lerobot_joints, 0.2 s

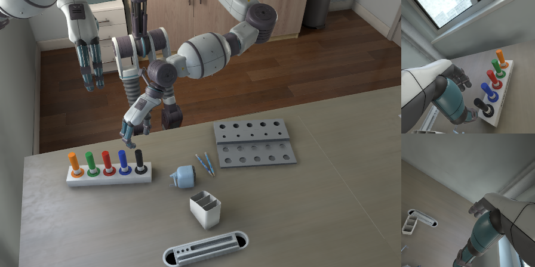R joints 100 55 -58 100 -115 96 -134, 731 -339 1368, 0 0 -100, 99 -17 0, 119, tips 21 -14 152, 30 130 154, 6 130 155. L joints 85 18 -91 99 55 -49 28, 611 -228 959, 4 -4 -100, -48 88 -5, 58, tips 21 -19 153, 34 -97 154, 9 -98 155. Torso joints 544. Camera 1579 -429 1932, -64 30 -70, 41 91 1
{"right_j1.pos": 100.3, "right_j2.pos": 55.3, "right_j3.pos": -57.6, "right_j4.pos": 100.2, "right_j5.pos": -115.2, "right_j6.pos": 96.1, "right_j7.pos": -134.2, "right_grip.pos": 100, "right_thumb_x.pos": 21.3, "right_thumb_y.pos": -13.6, "right_thumb_z.pos": 151.9, "right_index_x.pos": 30.0, "right_index_y.pos": 129.6, "right_index_z.pos": 153.6, "right_middle_x.pos": 5.7, "right_middle_y.pos": 130.3, "right_middle_z.pos": 154.5, "left_j1.pos": 85.1, "left_j2.pos": 17.8, "left_j3.pos": -91.4, "left_j4.pos": 98.8, "left_j5.pos": 54.5, "left_j6.pos": -49.3, "left_j7.pos": 27.7, "left_grip.pos": 49, "left_thumb_x.pos": 21.3, "left_thumb_y.pos": -19.0, "left_thumb_z.pos": 153.1, "left_index_x.pos": 33.8, "left_index_y.pos": -97.4, "left_index_z.pos": 154.4, "left_middle_x.pos": 9.1, "left_middle_y.pos": -97.9, "left_middle_z.pos": 154.6, "t1.pos": 543.9}

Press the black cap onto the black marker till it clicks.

{"right_j1.pos": 100.4, "right_j2.pos": 55.3, "right_j3.pos": -57.6, "right_j4.pos": 100.3, "right_j5.pos": -115.2, "right_j6.pos": 96.2, "right_j7.pos": -134.2, "right_grip.pos": 100, "right_thumb_x.pos": 21.2, "right_thumb_y.pos": -13.5, "right_thumb_z.pos": 151.9, "right_index_x.pos": 30.0, "right_index_y.pos": 129.5, "right_index_z.pos": 153.6, "right_middle_x.pos": 5.7, "right_middle_y.pos": 130.2, "right_middle_z.pos": 154.5, "left_j1.pos": 87.6, "left_j2.pos": 22.7, "left_j3.pos": -90.1, "left_j4.pos": 106.0, "left_j5.pos": 56.7, "left_j6.pos": -52.1, "left_j7.pos": 28.9, "left_grip.pos": 51, "left_thumb_x.pos": 21.4, "left_thumb_y.pos": -17.7, "left_thumb_z.pos": 153.1, "left_index_x.pos": 33.8, "left_index_y.pos": -98.3, "left_index_z.pos": 154.4, "left_middle_x.pos": 9.0, "left_middle_y.pos": -98.7, "left_middle_z.pos": 154.5, "t1.pos": 543.5}
